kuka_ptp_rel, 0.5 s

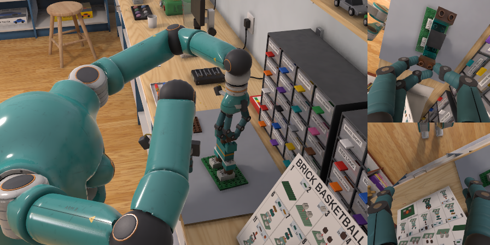R joints 123 63 -60 120 118 -101 6, 366 -102 278, 0 1 -100, 9 100 1, 126, tips 0 -75 146, 12 74 147, -12 74 147. L joints 106 74 -64 105 -80 98 97, 493 233 189, 0 1 -100, 76 65 1, 11, tips 0 16 144, 12 -25 148, -12 0 139. Torso joints 404. Base. Camera 445 -827 955, -8 82 -57, 100 9 -1

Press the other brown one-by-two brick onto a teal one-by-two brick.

L: PTP_REL {A1 0.07, A2 -0.32, A3 -0.15, A4 -0.26, A5 -0.07, A6 0.17, A7 0.36}
L: GRIP(0.0)
